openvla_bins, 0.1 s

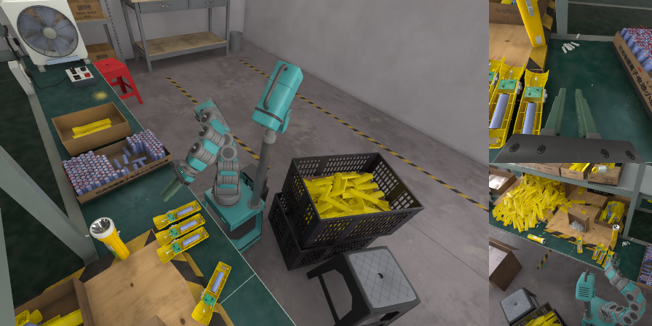R -317 131 895, -68 72 14, -56 -63 53, 19. Camera 829, 9 -69 -72

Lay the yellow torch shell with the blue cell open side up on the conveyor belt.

128 128 128 128 128 128 2
